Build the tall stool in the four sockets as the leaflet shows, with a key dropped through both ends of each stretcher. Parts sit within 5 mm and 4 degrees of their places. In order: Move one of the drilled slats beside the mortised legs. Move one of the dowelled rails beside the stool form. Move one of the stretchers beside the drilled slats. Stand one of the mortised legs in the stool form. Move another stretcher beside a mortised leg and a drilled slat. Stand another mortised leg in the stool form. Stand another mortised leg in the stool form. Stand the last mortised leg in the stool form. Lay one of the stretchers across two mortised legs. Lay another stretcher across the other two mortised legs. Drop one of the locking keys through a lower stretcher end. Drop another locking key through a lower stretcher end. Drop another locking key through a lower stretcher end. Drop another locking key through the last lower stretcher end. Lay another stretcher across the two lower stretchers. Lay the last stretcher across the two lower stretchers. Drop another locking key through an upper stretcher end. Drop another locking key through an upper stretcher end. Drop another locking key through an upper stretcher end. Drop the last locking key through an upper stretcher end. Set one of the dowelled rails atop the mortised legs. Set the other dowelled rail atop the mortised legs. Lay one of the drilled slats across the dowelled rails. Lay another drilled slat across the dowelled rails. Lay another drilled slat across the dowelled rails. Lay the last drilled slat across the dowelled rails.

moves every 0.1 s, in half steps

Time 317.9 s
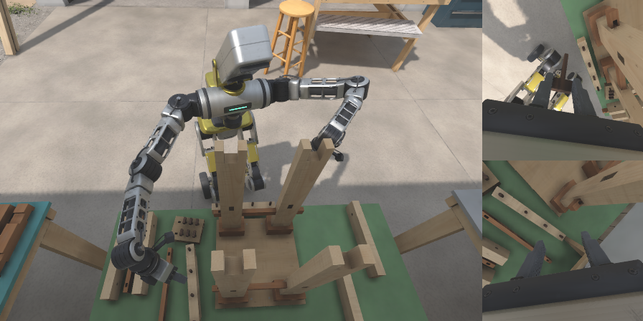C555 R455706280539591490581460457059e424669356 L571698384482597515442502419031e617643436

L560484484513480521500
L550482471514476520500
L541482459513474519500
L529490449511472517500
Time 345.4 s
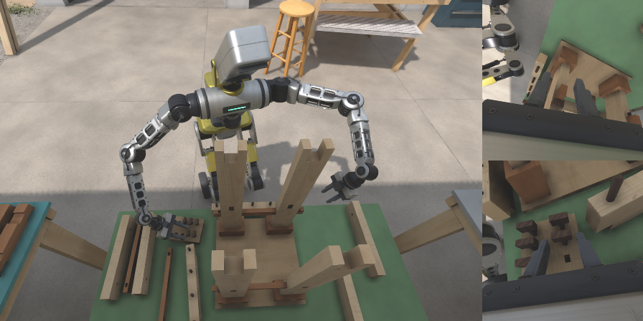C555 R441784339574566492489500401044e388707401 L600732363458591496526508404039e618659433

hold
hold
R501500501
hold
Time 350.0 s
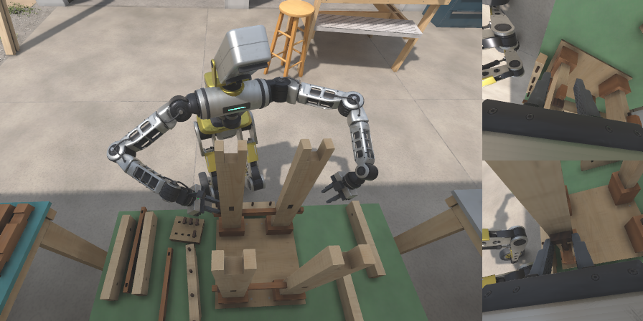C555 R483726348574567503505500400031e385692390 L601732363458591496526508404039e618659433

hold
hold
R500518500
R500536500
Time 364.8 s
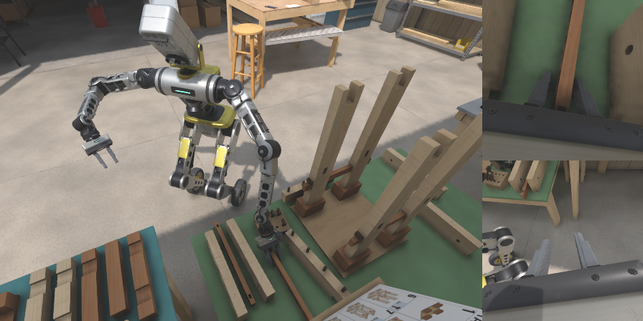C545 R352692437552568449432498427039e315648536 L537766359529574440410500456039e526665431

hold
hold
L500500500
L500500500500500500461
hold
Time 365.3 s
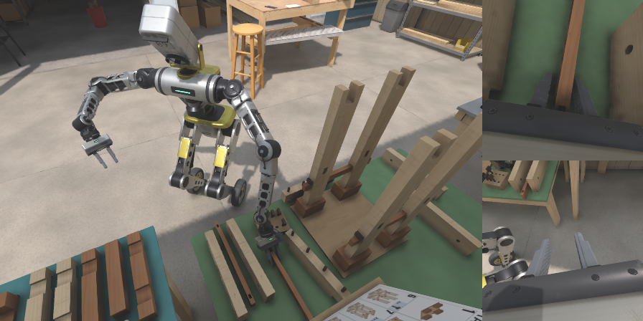C545 R352692437553568449432498427039e315648536 L537765359529574440410500456020e526665431

hold
hold
L500498500
L500490500
L500476500
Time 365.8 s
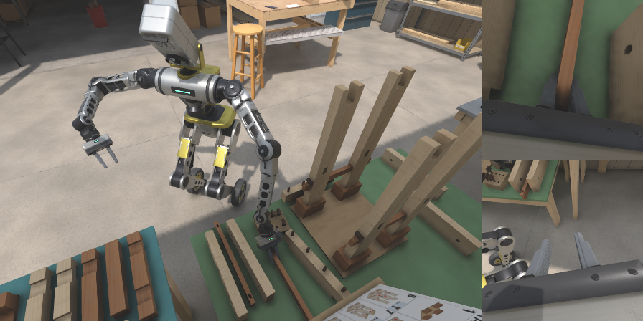C545 R352692437552568449432498427039e315648536 L537765359529575440410500456018e527664431

L502464499
L501462497
L500476500
L500490500
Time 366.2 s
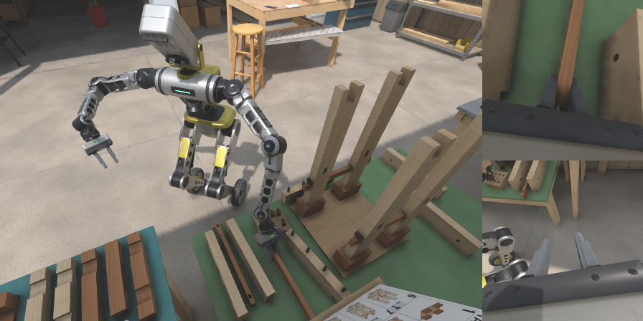C545 R352692437553568449432498427039e315648536 L537758359529575440410500456018e532658431

hold
hold
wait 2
L499500498
hold
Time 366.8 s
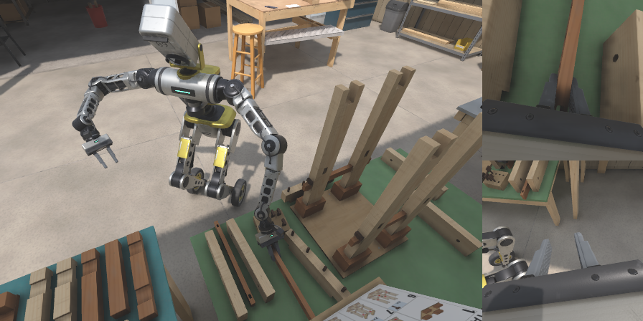C545 R352692437552568449432498427039e315648536 L537758359529575440410500456018e532658431

L499498498499500498500
hold
hold
L500500500
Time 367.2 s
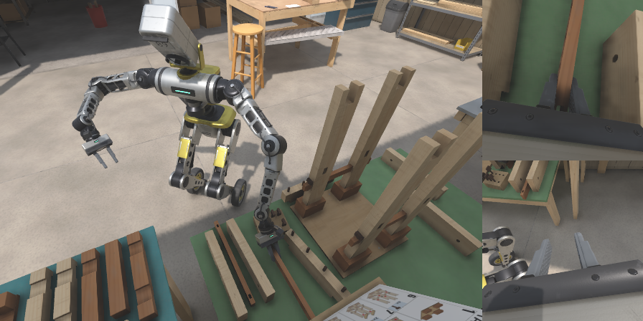C545 R352692437552568449432498427039e315648536 L537758358530575440410500456018e532658431

L497488503499504498500
L490466508500510494500e522466500
L485438516501516491500e543450512
L477416524502524489500e563442532
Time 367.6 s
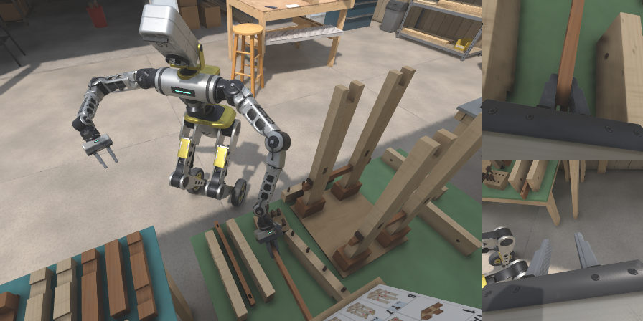C545 R352692437553568449432498427039e315648536 L534751360528574439407504462018e537652432

L474404527502530489500e567438541
L472402528501534487500e559438544
L473402531501534487500
L475406535500534487500
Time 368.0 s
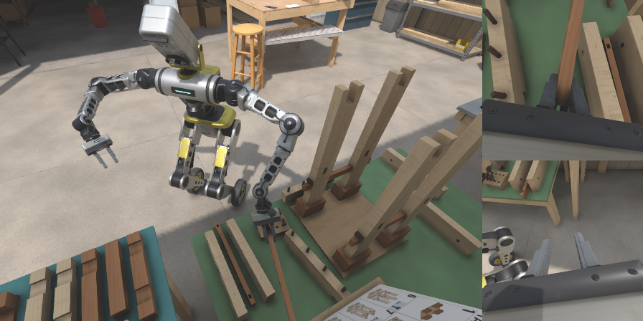C545 R352692437553568449432498427039e315648536 L529730367519573435402513486018e550639442

L475408535498534488500
L474410533498534488500
L475410531496534491500
L475408529495534491500
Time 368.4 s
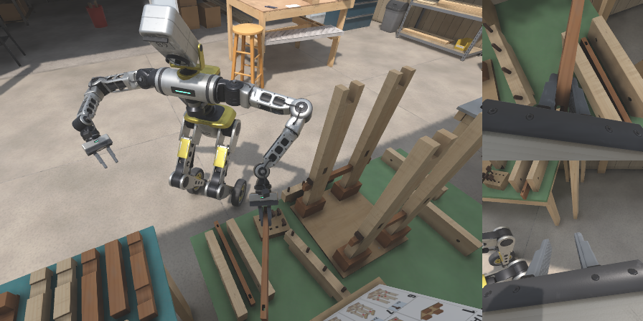C545 R352692437553568449432498427039e315648536 L523711374508572431403521511018e560634458

L475408524495534491500
L475408518495532491500
L473404514493532492500
L472402511492532490500
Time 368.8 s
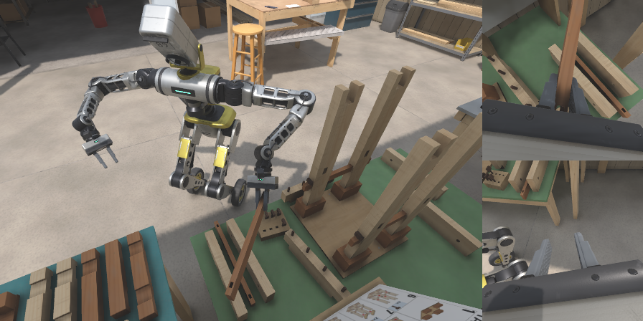C545 R352692437553568449432498427039e315648536 L517691379494569428410528534018e564633472

L471398507492534490500e506502534
L470398505493534492500e505504526
L469396503493534492500e502504512
L469396503495534491500
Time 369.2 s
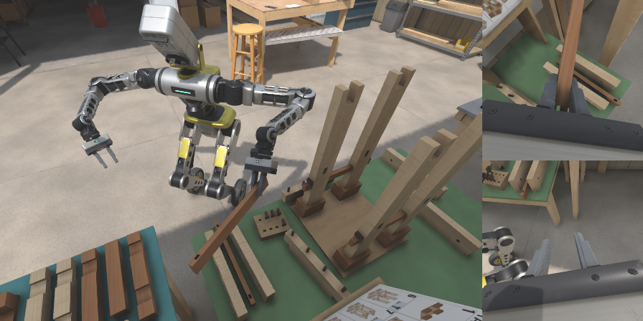C545 R352691437553568449432498427039e315648536 L511669381481567429424535554018e565633477

L468396501495534493500
L467400502495534493500
L467402504495534493500
L468404506495534493500
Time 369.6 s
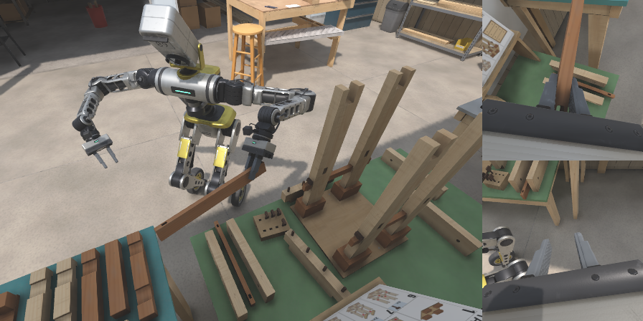C545 R352692437552568449432498427039e315648536 L504648381467568434443541571018e564632472

L469406508497534493500
L469410509497534493500
L467412510497534493500
L470416511497534493500
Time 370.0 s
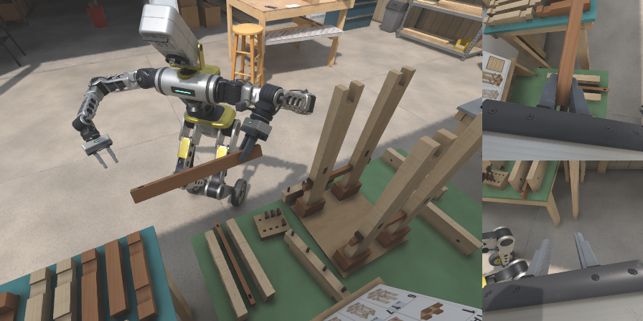C545 R352692437552568449432498427039e315648536 L497628383455570444466545583018e561628461

L473426512500532494500
L478440510499524496500
L485460506499516498500
L494482502
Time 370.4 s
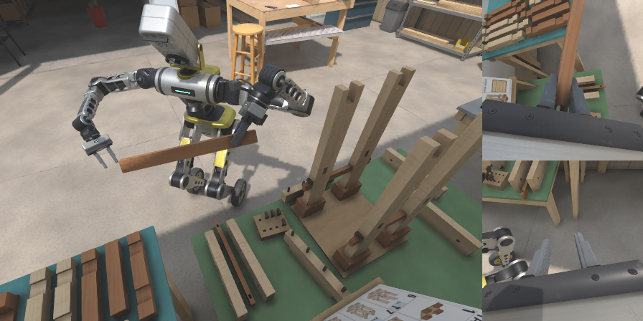C545 R352692437552568449432498427039e315648536 L493615386448572453485546588018e557624452

hold
hold
L500500500
B501500499
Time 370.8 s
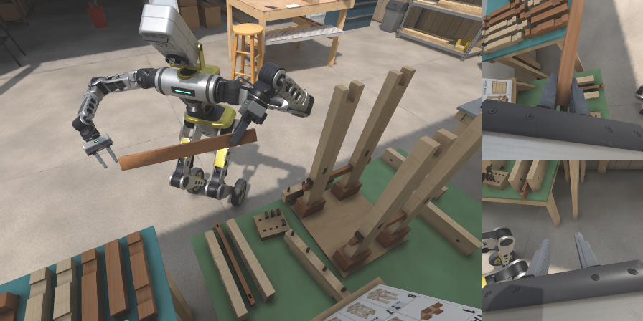C545 R352692437552568449432498427039e315648536 L492615386448572454485546588018e556623452

L500500500499500503500 B510500494
B525500486
L499502496501500502500 B538499479
B543499477
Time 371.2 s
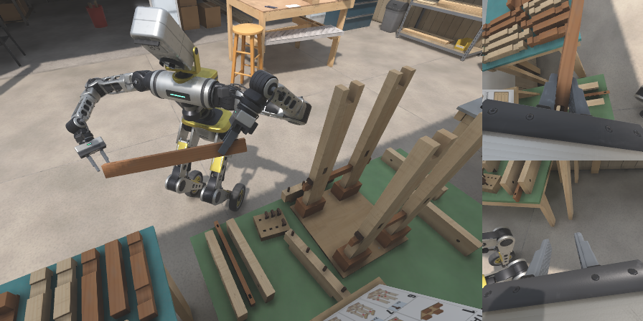C545 R345692430550568446428498430039e313648532 L482615373445571456489546588018e551624439

L497500499 B537499480
B522500488
L501496504 B502500500
B482500516
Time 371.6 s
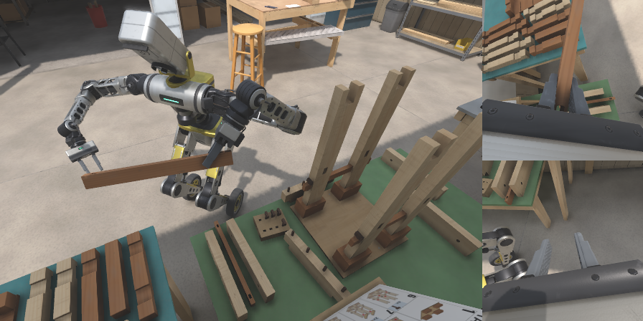C545 R340692425549568446427498432039e310648527 L476615365445572458491545589018e544624425

B466499530
R503498501 L504498505 B458499537
L503498503 B461499535
B475499524
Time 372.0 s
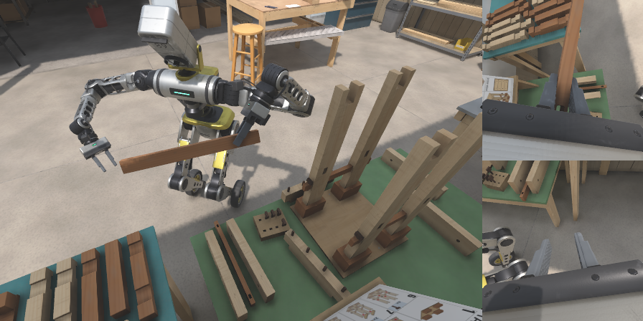C545 R354691432554568450434498425039e313648530 L496615386449571452482546587018e557624452

B491499511
L493502494 B501500508
B503500518
L503500501 B502500532
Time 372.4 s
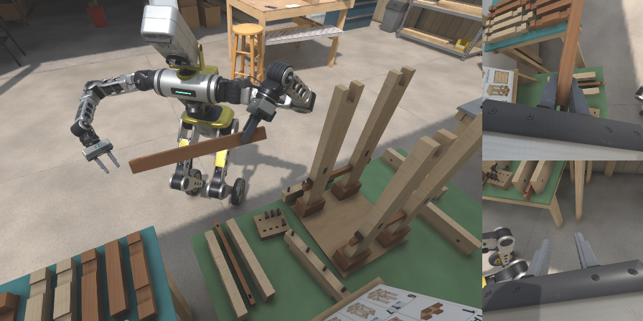C545 R358692428556568453438498422039e313648526 L502615388451571450478546586018e560624458

B500500543
L503498501 B500500553
B500500561
B500500568
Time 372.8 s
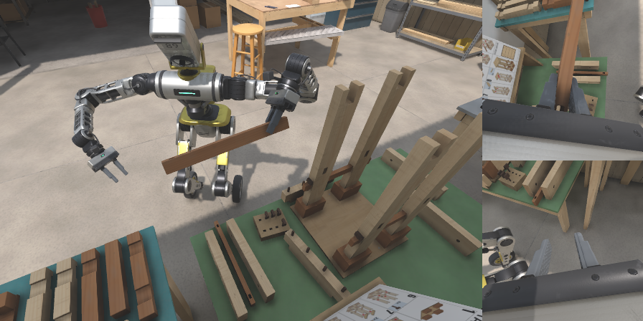C545 R374692415563568463451498413039e313648506 L522615400460571442464546581018e567624477

R502500499 B499500573
L501498502 B499500577
B500500579
B500500578
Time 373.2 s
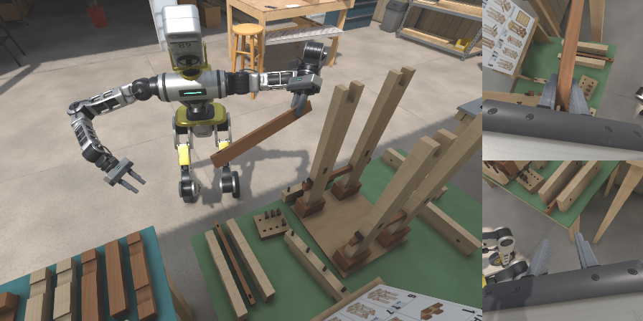C545 R396692404569568477470498405039e319648477 L544615419473571435448546572018e573624507

L500500500 B500500575
B500500571
B500500565
L499500498 B500500557
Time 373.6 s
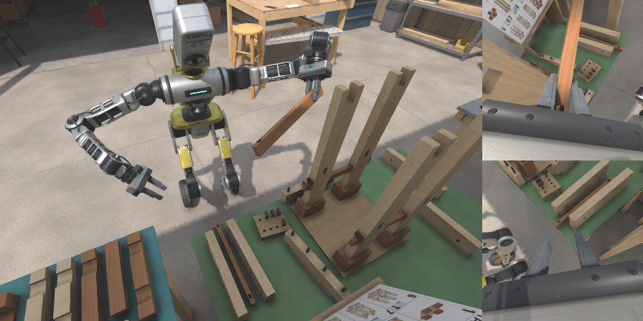C545 R423692396573568494493498400039e330648452 L564615446489571431433546558018e572624535

B500500548
B500500538
R497500499 L499498498 B500500527
B500500515
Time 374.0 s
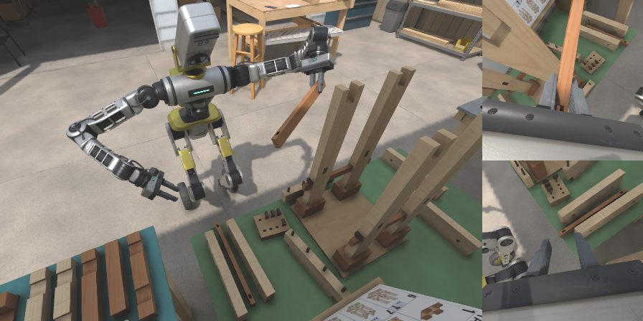C545 R436692395573568501504498400039e338648439 L571615459496571430427546551018e569624550

R497500499 L497498497
hold
hold
hold
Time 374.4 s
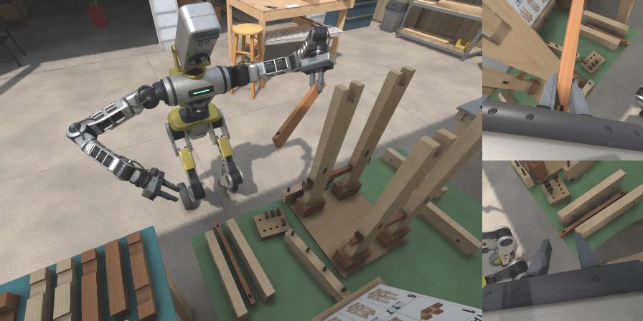C545 R436692395573568501504498400039e339648438 L570615459496571430427546551018e568624551

L493510498497508503500
L483522496494516507500
L474536495492522512500
L468542495490528514500
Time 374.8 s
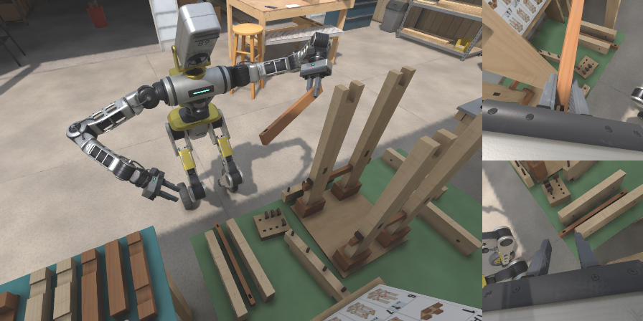C545 R436692395573568501504498400039e339648438 L566620458483568428432544558018e568626554

L468544495490530514500
L469544497491530516500
L468548501494528517500
L471552502495528521500
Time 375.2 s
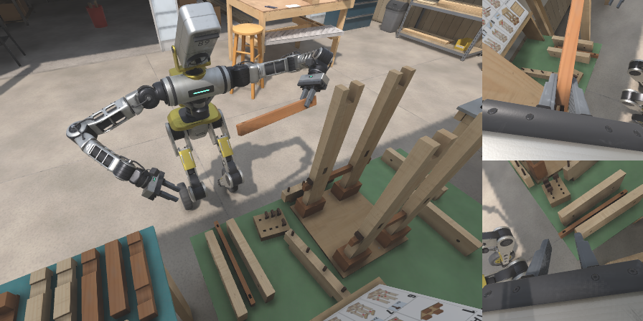C545 R436692395573568501504498400039e339648438 L560629457462561431440541569018e566628558

L475556507498526524500
L484560515501522525500
L497562527506514528500
L510562537511506530500
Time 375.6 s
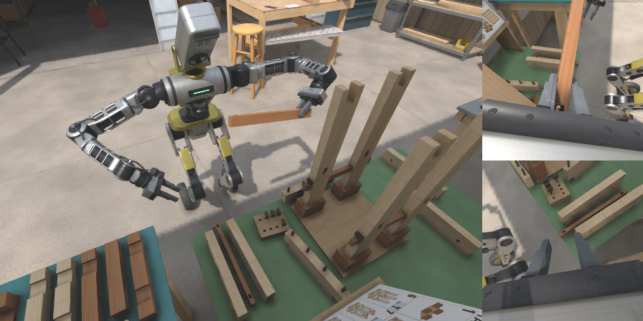C545 R436692395573568501504498400039e339648438 L557644461438551440445527579018e565630560

L526558548514496527500
L538550554517488523500
L542542561516482520500
L545536562515478516500
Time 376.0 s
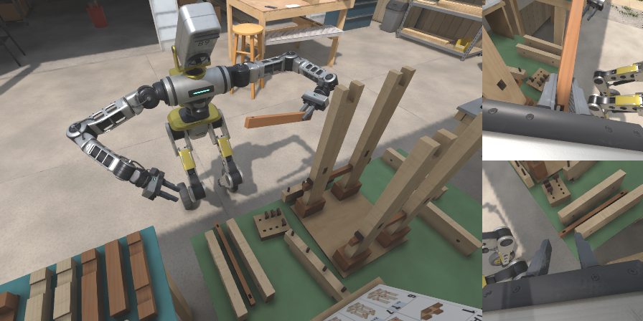C545 R436692395573568501504498400039e339648438 L565654474436547439434508575018e562630567

L545532564515476511500
L546530566514476510500e475502541
L546530570512476508500
L546528570511474507500
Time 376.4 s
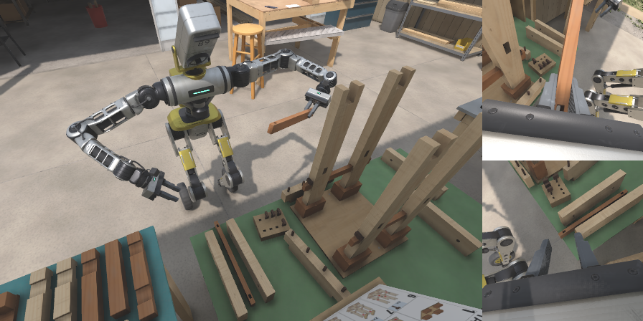C545 R436692395573568501504498400039e339648438 L575661488445550433421496562018e556629576

L544528571513474506500
L542528572511474507500
L539528571510472505500
L536528568510472503500
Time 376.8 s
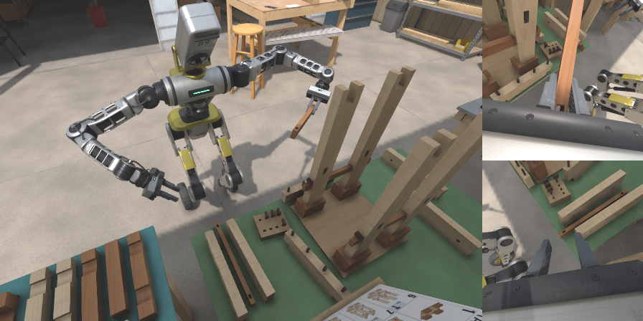C545 R436692395573568501504498400039e339648438 L584667504458554427411488543018e549628583

L534528568510472503500
L533528571510472503500
L529528570511470500500e467500527
L527530567511470500500e462514529
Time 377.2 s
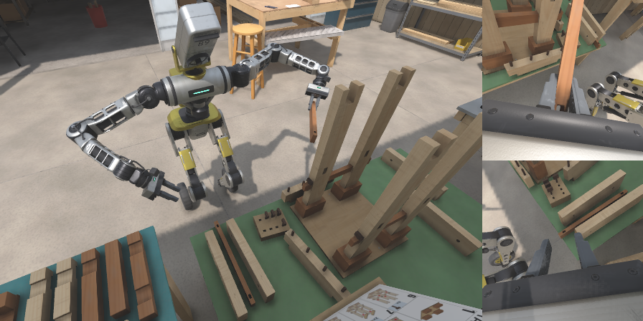C545 R436692395573568501504498400039e339648438 L590674519474560425404485522018e542626589

L524530564511468500500e463510527
L521532561510466498500e460498526
L512530553510466498500e458492524
L506528545507468497500e457492523
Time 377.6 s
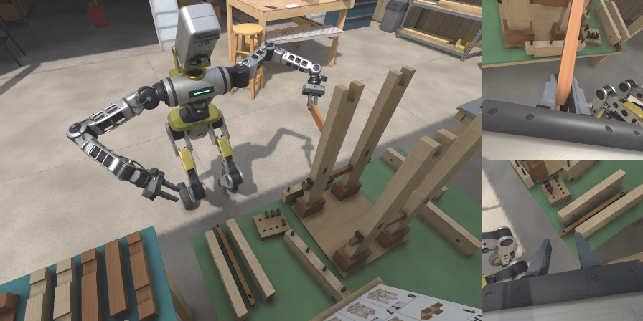C545 R436692395573568501504498400039e339649438 L594681531493566426401485495018e533627595

L503526535509468495500e455490523
L496526529509468495500
L489524517507468495500
L484522508507466495500
